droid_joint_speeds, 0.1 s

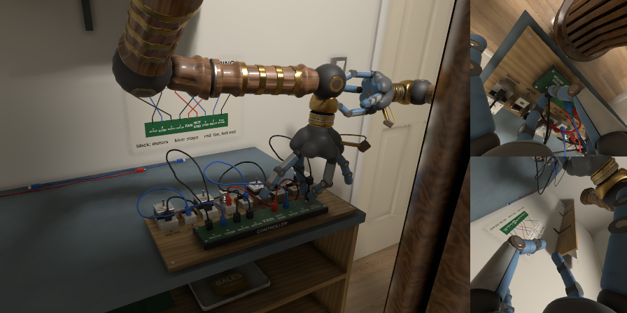R joints 98 48 -94 92 138 -74 -92, 582 -364 253, 33 94 0, 0 0 100, 24, tips 0 -21 179, 146 0 158, 0 22 179, -146 0 157. L joints 6 61 -102 105 60 -91 103, 415 -148 46, 0 8 -100, -100 0 0, 5, tips 0 12 178, 139 0 161, -1 -12 178, -140 0 160. Torso joints 484. Base. Camera -176 386 451, 82 -44 -37, -47 -88 1

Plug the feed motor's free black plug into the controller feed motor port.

[0.00, 0.00, 0.00, 0.00, 0.00, 0.00, 0.00, 0.88, 0.000, 0.000, 0.000, 0.000, 0.000, 0.000, 0.000, 0.000, 0.000, 0.000, 0.000, 0.000, 0.00, -0.02, -0.02, -0.03, -0.03, 0.02, -0.01, 1.00, 0.000, 0.000, 0.000, 0.000, 0.000, 0.000, 0.000, 0.000, 0.000, 0.000, 0.000, 0.000, 0.000, 0.000, 0.000, 0.00]
